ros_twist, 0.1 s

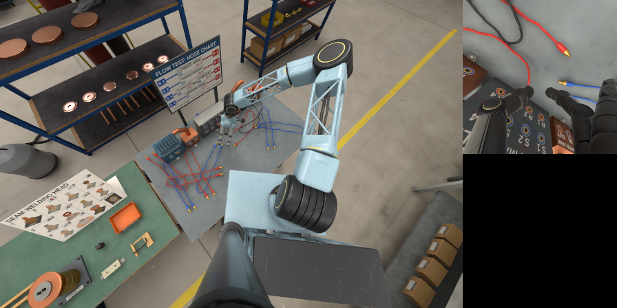R 570 292 114, 2 10 -99, -100 8 -1, 22, tips 0 -24 176, 30 120 162, 0 21 178, -30 122 159. Base. Head 5 68. Camera -3 209 1057, 38 4 -92, 10 -100 0

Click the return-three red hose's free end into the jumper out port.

twist: {linear: {x: -0.095, y: -0.094, z: 0.003}, angular: {x: -0.14, y: 0.00, z: 1.32}}
gripper: {position: 0.022}
thumb: {thumb_x: 0.000, thumb_y: 0.000, thumb_z: 0.000}
index: {index_x: 0.000, index_y: -0.016, index_z: 0.013}
middle: {middle_x: 0.000, middle_y: 0.000, middle_z: 0.000}
ring: {ring_x: 0.000, ring_y: 0.000, ring_z: 0.000}
cmd_vel: {linear: {x: 0.000, y: 0.000}, angular: {z: 0.00}}
head: {pan: 0.00, tilt: 0.00}
